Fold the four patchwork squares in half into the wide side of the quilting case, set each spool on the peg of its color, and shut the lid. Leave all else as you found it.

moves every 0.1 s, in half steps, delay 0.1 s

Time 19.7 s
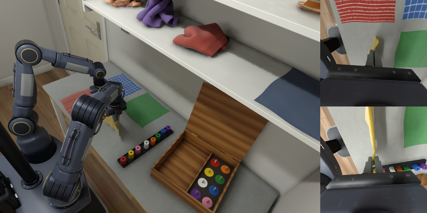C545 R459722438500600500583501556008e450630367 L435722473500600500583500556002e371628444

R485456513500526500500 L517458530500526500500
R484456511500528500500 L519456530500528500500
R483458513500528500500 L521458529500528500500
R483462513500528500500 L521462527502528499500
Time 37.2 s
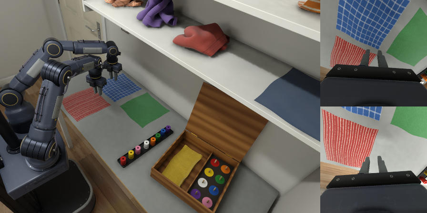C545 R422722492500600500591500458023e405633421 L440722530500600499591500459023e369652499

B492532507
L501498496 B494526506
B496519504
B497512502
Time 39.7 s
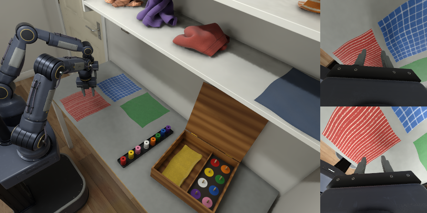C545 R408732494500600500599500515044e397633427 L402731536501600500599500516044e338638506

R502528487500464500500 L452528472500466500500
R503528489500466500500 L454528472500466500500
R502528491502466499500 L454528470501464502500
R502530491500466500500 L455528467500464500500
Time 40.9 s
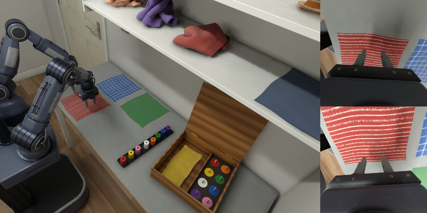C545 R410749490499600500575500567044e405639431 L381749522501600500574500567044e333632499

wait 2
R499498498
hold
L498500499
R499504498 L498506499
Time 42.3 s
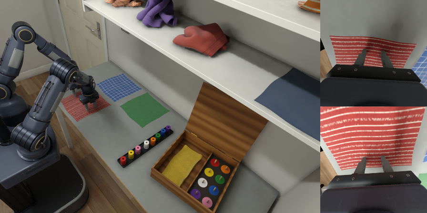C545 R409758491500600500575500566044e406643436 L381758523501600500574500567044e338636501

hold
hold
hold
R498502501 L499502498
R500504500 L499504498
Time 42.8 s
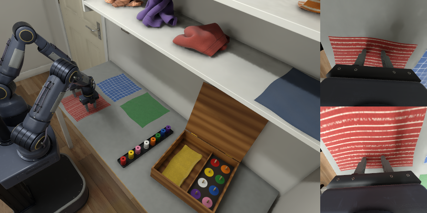C545 R409759491500600500575500566044e406643436 L381759523501600500574500567044e339636502

R499506498 L498504499
R499504498 L498504499
R498504499 L498504499
R499506498
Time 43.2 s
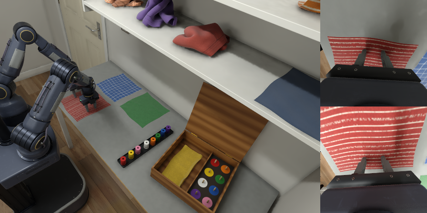C545 R409759491500600500575500566044e407644437 L381759523501600500574500567044e340637502

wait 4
R498504499
hold
L498504499500500500500
hold
L498502499
hold
hold
R499504498500498500497 L498502499500500500497
R499502498500498500508 L498504499
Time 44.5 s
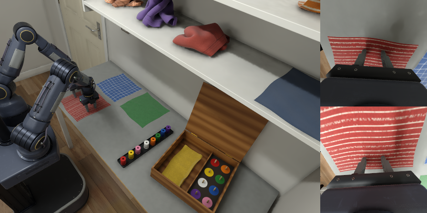C545 R409759491500600500575500566044e407644437 L381759523500600500574500567044e340637502

R498504499500500500500
L499504498500500500497
hold
R499504498500500500508 L499502498500500500497
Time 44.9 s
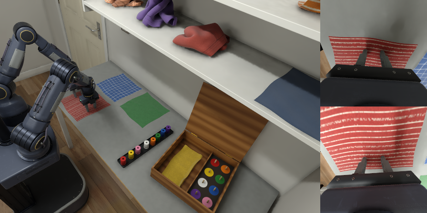C545 R409759491500600500575500567043e406644437 L381759523500600500574500567039e340637502

hold
L498504499500500500497
hold
R499504496500500500508 L498504499500500500497
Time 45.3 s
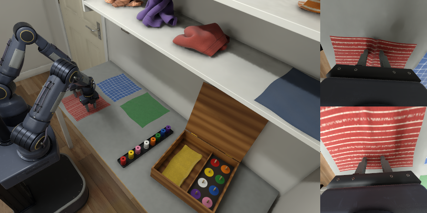C545 R409759491500600500575500567041e407644437 L381759523500600500574500567033e340637502

hold
R499504498500500500508 L500502500500500500497
hold
R499504498500500500508 L499504498500500500497
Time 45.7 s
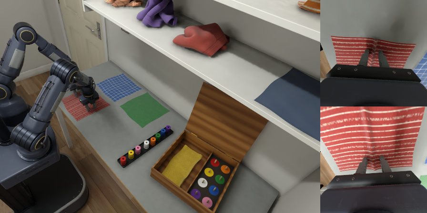C545 R409759491500600500575500567037e407644437 L381759523500600500574500567028e340637502

hold
R499506496500500500508 L498504499500500500497
hold
R499504498500500500508 L498502499500500500497
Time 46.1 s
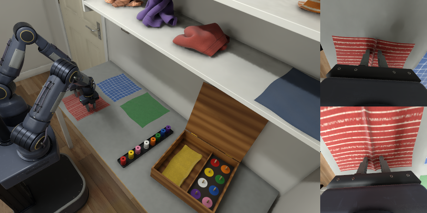C545 R409759491500600500575500567034e407644437 L381759523500600500574500567023e340637502

hold
R499504498500500500508 L499504498500500500497
hold
R499504496500500500508 L499504498500500500497
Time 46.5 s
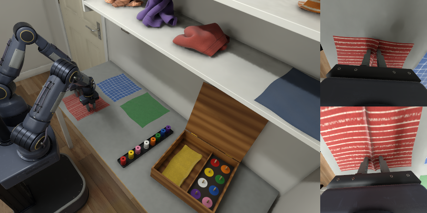C545 R409759491500600500575500567031e407644437 L381759523500600500574500567018e340637502

hold
R499506498500500500508 L498504499500500500497
hold
R499504498500500500508 L498502499500500500497
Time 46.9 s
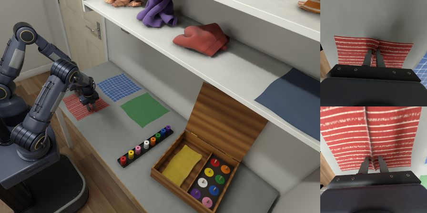C545 R409759491500600500575500567028e407644437 L381759523500600500574500567013e340637502

hold
R499504496500500500508 L500504500500500500497
hold
R499504498500500500497 L499504498500500500497
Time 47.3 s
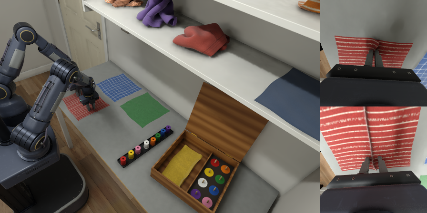C545 R409759491500600500575500567024e407644437 L381759523500600500574500567005e340637502

hold
R499506498500500500497
L498502499
R499504496500500500497
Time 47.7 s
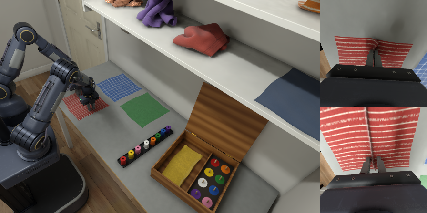C545 R409759491500600500575500566019e407644437 L381759523500600500574500567002e340637502

L498504499500500500508
R499504498500500500497
hold
R499504498500500500497
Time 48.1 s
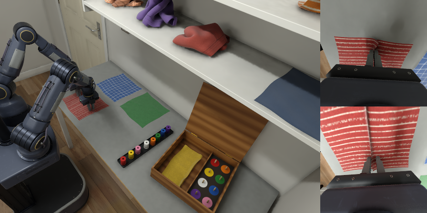C545 R409759491500600500575500567014e407644437 L381759523500600500574500567002e340637502

hold
R499506496500500500497
hold
R499504498500500500497
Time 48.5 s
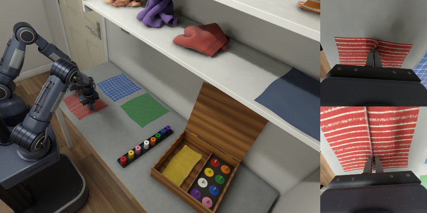C545 R409759491500600501575500567009e407644437 L381759523500600500574500567002e340637502

hold
R499504498500500500497
hold
hold
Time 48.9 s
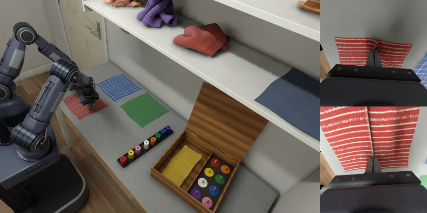C545 R409759491500600500575500567002e407644437 L381759523500600500574500567002e340637502

R499504498500500500508
hold
hold
hold
R499506498
hold
R499504498
hold
hold
R499504498500500500504 L498504499500500500504
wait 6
R499502498 L498502499
R499500498 L498498499
R499494498 L498494499
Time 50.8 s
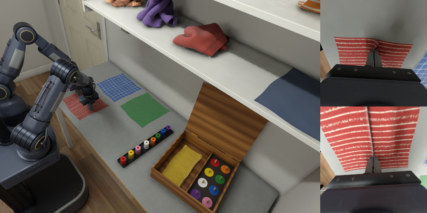C545 R409759491500600500575500567002e407644437 L381759523500600500574500567002e340637502

R499488498 L499486498
R499480498 L499480498
R499476498 L499474498
R499470498 L500470500
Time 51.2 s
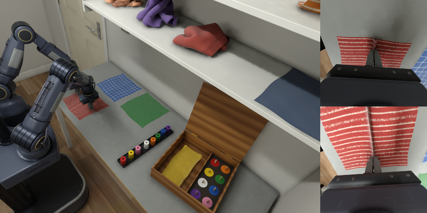C545 R409757491500600500575500567002e406643435 L380757522500600500574500567002e338636501

R498466499 L500466500
R498462501 L498462499
R499460498 L498460499
R499458498 L499458498
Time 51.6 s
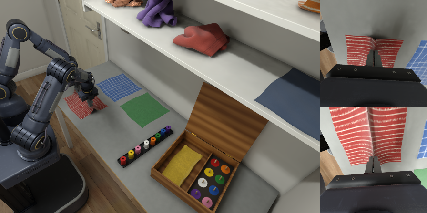C545 R409750491500600500575500566002e406640432 L380749523500600500574500567002e334633499

R499458498 L499458498
R499456498 L499456498
R499456498 L499456498
R499456498 L500456500
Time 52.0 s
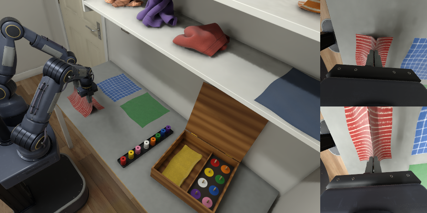C545 R409741491500600500575500567002e404636427 L381741523500600500574500567002e329630497

R498458499 L500458500
R498458501500502500500 L501458502500502500500
R496456501500506500500 L502458506500506500500
R494456502500510500500 L503456512500510500500
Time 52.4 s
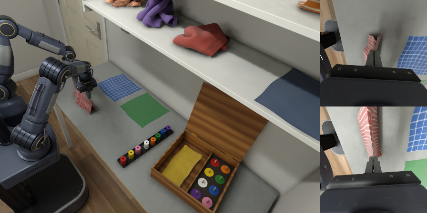C545 R409732491500600501575500566002e403634424 L381732523501600500575500566002e324627495

R490458503498512501500 L506456515501512502500
R489458505500514500500 L508458521500516500500
R490458507500518500500 L511458524500518500500
R486456510500524500500 L514456527500522500500
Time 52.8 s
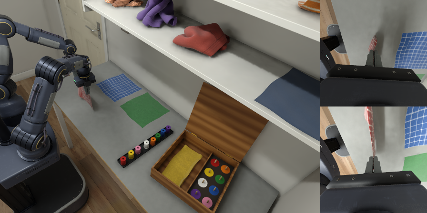C545 R407723492500600500581500558002e401632421 L382723527500600500581500558002e321627495

R484458509500526500500 L515458529500526500500
R481456512500526500500 L517458530500528500500
R481456512500526500500 L517458530500526500500
R481460514500528500500 L519458530500526500500
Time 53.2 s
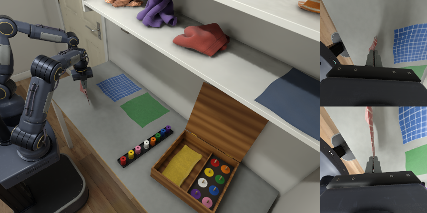C545 R404714495500600500590500543002e397630420 L386714533500600499590500543002e322627497

R482462516500528500500 L519462528500528500500
R480466516500526500500 L519466528502528499500
R480470516500526500500 L519470528502526499500
R480476516500526500500 L518476524500526500500
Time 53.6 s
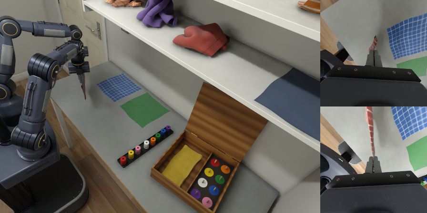C545 R400707498500600500597500524002e394629422 L390707540500600500597500525002e324629500

R480480518500528500500 L519480523500528500500
R478486519500528500500 L519486523500528500500
R479492521500526500500 L519490523500526500500
R479494521500526500500 L519494522500526500500
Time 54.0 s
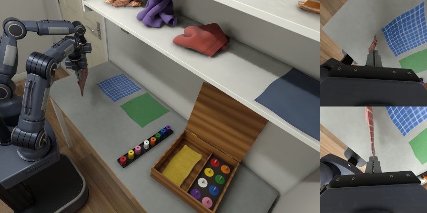C545 R396703502500600500600500505002e391629425 L394703545500600499600500505002e328632503

R481498520500526500500 L520498519502526499500
R480498523500526500500 L520500519502526499500
R480500525500528500500 L520498519502528499500
R480500525500526500500 L518498518500526500500
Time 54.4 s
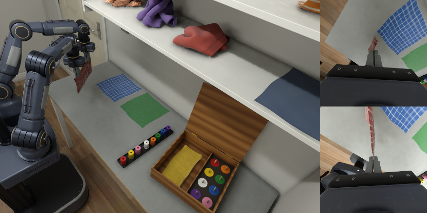C545 R392703508500600500599500486002e388631429 L398703550500600500599500486002e333636506

R481498522500524500500 L517498514500524500500
R483498520500522500500 L515498510500522500500
R486500517502518499500 L513498509500518500500
R491500513502514499500 L510498507502514499500
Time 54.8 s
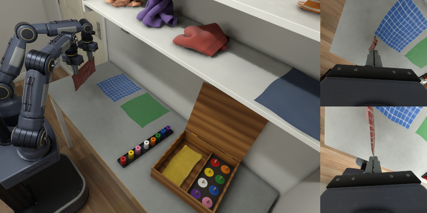C545 R388703513500600500595500469002e385633434 L402703553499600499595500469002e337639509

R493498510500512500500 L508498506502512499500
R493498506500508500500 L505500503500508500500
R494498502500504500500 L502500499500504500500
R498498499
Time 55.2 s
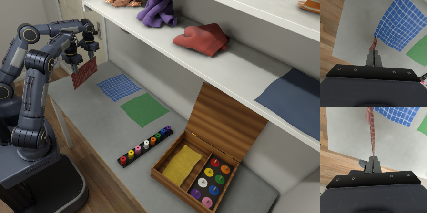C545 R387703515500600500593500462002e383634437 L403703554499600499593501463002e339641510

hold
hold
hold
hold
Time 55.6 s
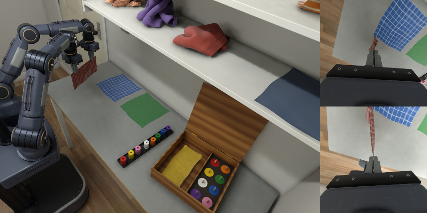C545 R387703515500600500592500462002e383634437 L403703554499600500593500462002e339641510

L499498498
hold
hold
hold
hold
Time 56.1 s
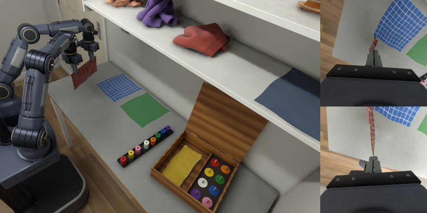C545 R387703515500600500592500462002e383634437 L403703554499600500593500462002e339641510

hold
B500499500
B501495499
B503489498
B504482496
B506475494
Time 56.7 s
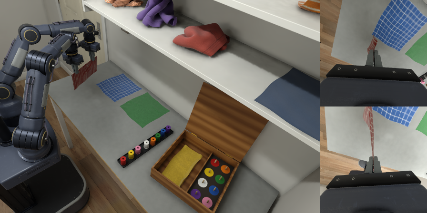C545 R389703513500600500592500461002e385634436 L406703553500600500593500462002e341641509

B507468493
B509461492
B510456491
B511451489
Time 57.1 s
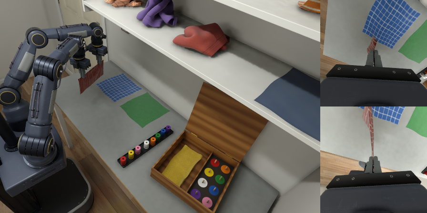C545 R403703503500600500591500459002e396634427 L421703542500600500592500460002e353641501

B511446488
B513440487
B514436486
B515433486
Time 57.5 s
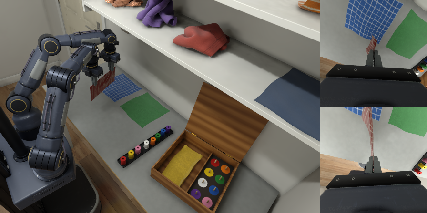C545 R425703486500600500590500456002e414634411 L444703524500600500590500457002e374641486

B515431485
B515428485
B516425484
B516427484
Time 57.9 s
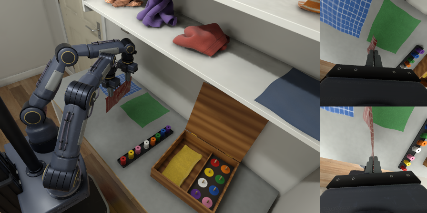C545 R452703464500600500588500453002e437634389 L472703501499600500588501453002e400641466

B516424483
R501500498500502500500 B516426484
B516426484
B515429485
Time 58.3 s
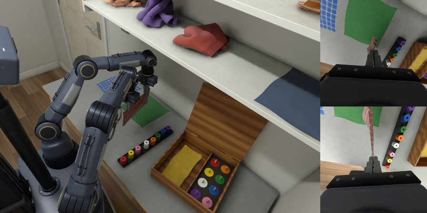C545 R479703439500600500585500448002e461634365 L502703475499600500586500449002e428641444

B514433485
B514436486
R498498499 B513439487
B513442488
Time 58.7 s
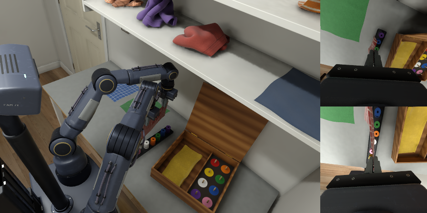C545 R503703415500600500583500444002e482634342 L527703450499600500584501445002e452641422

B512447488
B511452489
B509458491
B508464493
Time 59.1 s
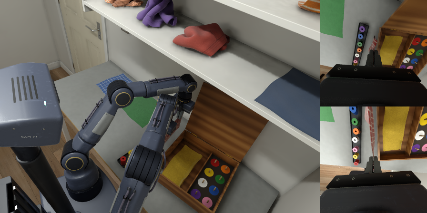C545 R521703396500600500581500441002e498634323 L546703430499600500582501442002e471641404

B506470494
B505477495
B504485496
B502491498
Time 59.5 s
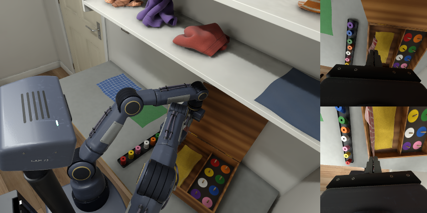C545 R529703385500600500580500440002e506634311 L555703419499600500581501441002e481641393

hold
hold
hold
hold
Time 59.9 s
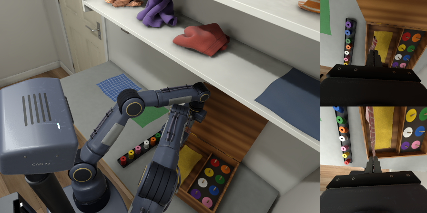C545 R530703384500600500580500440002e508634309 L556703418499600500581500441002e483641391

hold
hold
hold
hold
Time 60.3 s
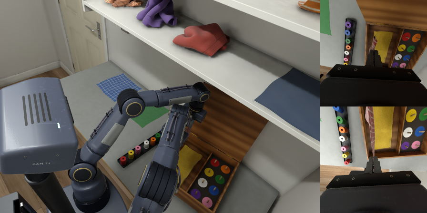C545 R530703384500600500580500440002e508634309 L556703418499600500581500441002e483641391

hold
hold
hold
hold
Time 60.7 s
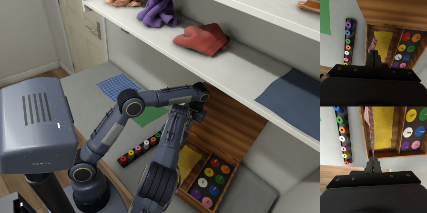C545 R530703384500600500580500440002e508634309 L556703418499600500581500441002e483641391

hold
hold
hold
hold
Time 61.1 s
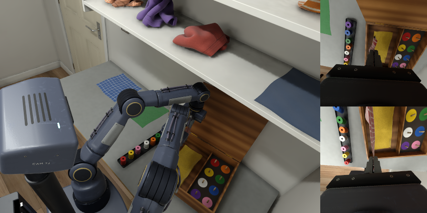C545 R530703384500600500580500440002e508634309 L556703418499600500581500441002e483641391

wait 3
R498500499 L498500499
R498504499 L498504499
R496510501 L496508501
R496514501 L494514502
R494520502 L495520504
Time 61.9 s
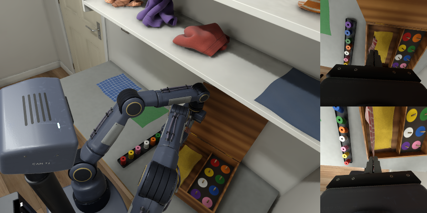C545 R530704384500600500580500440002e508635310 L556704418499600500581501441002e482641391

R493524504 L495524504
R493528504 L493528504
R495530504 L493530504
R496532501 L494532502
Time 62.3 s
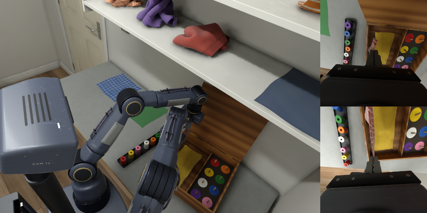C545 R529709386500600500580500440002e508636311 L555709420499600500581501441002e482641392

R496534501 L496532501
R496532501 L498532501
R498530501 L498530501
R498530499 L498530499
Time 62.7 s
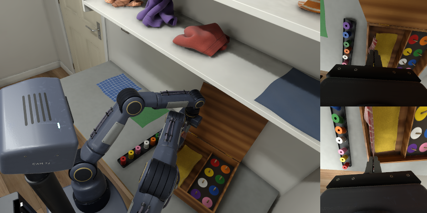C545 R528716387500600500580500440002e508637313 L554716421499600500581501441002e482642393

R498532499 L498532499
R499530498 L498530499
R499530496 L499530498
R503530495 L503530495
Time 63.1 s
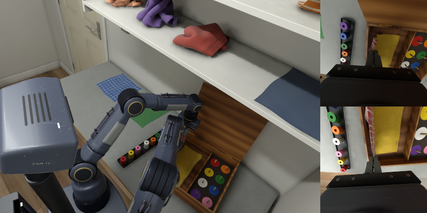C545 R528723387500600500580500440002e509638315 L554723421499600500581501441002e483643394

R504532493 L506530492
R509530489 L509528489
R514526485 L513526486
R518520484 L518522484
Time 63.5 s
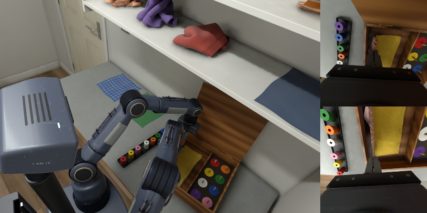C545 R529730386500600500580500440002e510640316 L555730420499600500581501441002e485645394

R520518482502500501500 L522516481502500501500
R522516481504500505500 L523516479503500503500
R523516479504500505500 L523514479506500505500
R523516481506500505500 L522516481506500507500
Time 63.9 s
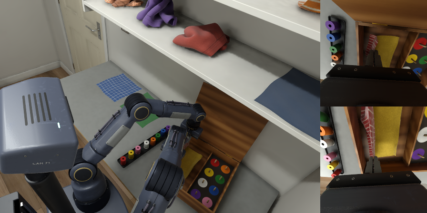C545 R534734383498600501580502440002e513640315 L559734417498600501581502441002e490649393

R522516481506500507500 L522516481506500507500
R520518482507500508500 L520518482506500507500
R520520482507500508500 L520520482507500508500
R520520482507500508500 L520520482507500508500
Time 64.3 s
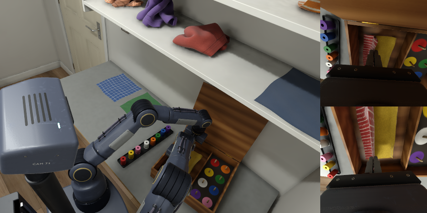C545 R539738379494600505580508440002e519641312 L564738413493600505581508441002e497654389

R520520482507500508500 L520522484507500508500
R520520482507500508500 L518522484507500508500
R518522482507500508500 L518522482507500508500
R518522484507500508500 L518522484506500507500
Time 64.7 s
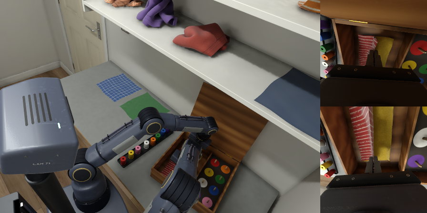C545 R543743376488599510579516441002e525643308 L569743410487599510580516442002e504661385

R518522484506500507500 L516522485506500507500
R516522485504502507500 L516522485506500507500
R514522485504502505500 L516522485504502505500
R514522485504500505500 L514522485504502505500
